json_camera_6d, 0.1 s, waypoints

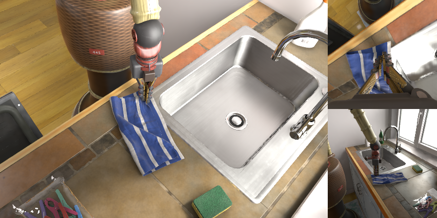R -67 -46 1019, -9 57 82, 96 -17 22, 1. Camera 1006, 9 -57 -81
{"arm": {"position": [-0.067, -0.046, 1.019], "rotation": [-0.261, -0.804, 0.534, 0.961, -0.167, 0.218], "gripper": 0.001}}

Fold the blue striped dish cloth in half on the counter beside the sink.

{"arm": {"position": [-0.064, -0.055, 1.009], "rotation": [-0.270, -0.801, 0.534, 0.959, -0.175, 0.222], "gripper": 0.000}}
